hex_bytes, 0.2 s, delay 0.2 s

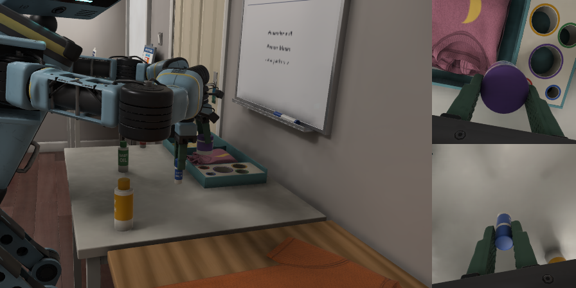R -76 343 1025, -2 100 1, 37 1 -93, 20. L -16 340 1312, 20 98 7, 37 -1 -93, 53. Base. Camera 1248, 2 26 96, 100 -7 0

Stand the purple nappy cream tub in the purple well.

80680A7FF800800800D938078138028008008008BF800800800
